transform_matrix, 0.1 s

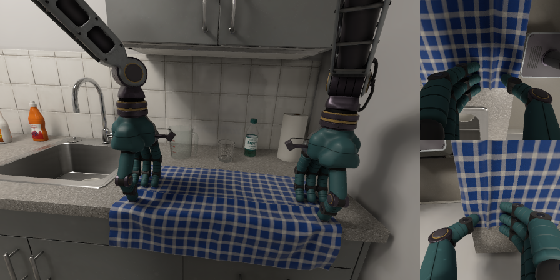R 693 -645 939, 0 0 -100, 100 -5 0, 56, tips 0 -44 232, 37 38 235, 0 40 235, -37 40 234. L 712 -85 939, 0 -1 -100, -100 0 0, 56, tips 0 46 232, 37 -39 235, 0 -39 234, -37 -40 234. Camera 183 -341 1271, 95 6 -29, 7 -100 4
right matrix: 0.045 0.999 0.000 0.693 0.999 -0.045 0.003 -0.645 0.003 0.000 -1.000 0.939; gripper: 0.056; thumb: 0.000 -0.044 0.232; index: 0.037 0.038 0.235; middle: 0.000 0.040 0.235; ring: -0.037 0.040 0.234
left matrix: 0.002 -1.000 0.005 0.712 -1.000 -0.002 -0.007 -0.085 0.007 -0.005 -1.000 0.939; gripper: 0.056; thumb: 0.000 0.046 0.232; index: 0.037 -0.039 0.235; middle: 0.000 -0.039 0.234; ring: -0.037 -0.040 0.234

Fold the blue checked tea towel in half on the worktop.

right matrix: 0.045 0.999 0.005 0.695 0.999 -0.045 0.004 -0.644 0.004 0.005 -1.000 0.937; gripper: 0.046; thumb: 0.000 -0.039 0.232; index: 0.037 0.033 0.235; middle: 0.000 0.035 0.235; ring: -0.037 0.036 0.235
left matrix: 0.003 -1.000 0.013 0.714 -1.000 -0.003 -0.009 -0.084 0.009 -0.013 -1.000 0.936; gripper: 0.047; thumb: 0.000 0.040 0.232; index: 0.037 -0.034 0.235; middle: 0.000 -0.034 0.234; ring: -0.037 -0.036 0.234
